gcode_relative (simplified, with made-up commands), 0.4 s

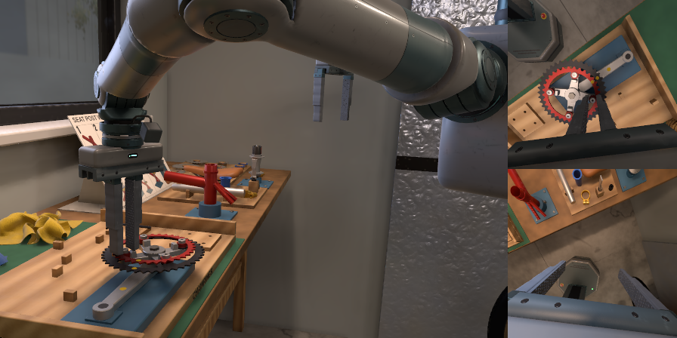R 510 -113 1088, 0 0 -100, 0 -100 0, 128. L 444 590 896, 0 0 -100, -10 100 0, 20. Camera -173 958 1158, 66 -73 -18, -73 -68 4

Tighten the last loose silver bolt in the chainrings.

T2 G91 G1 X0.0 Y0.2 Z0.0 A0.0 B0.2 C38.5 S20.3
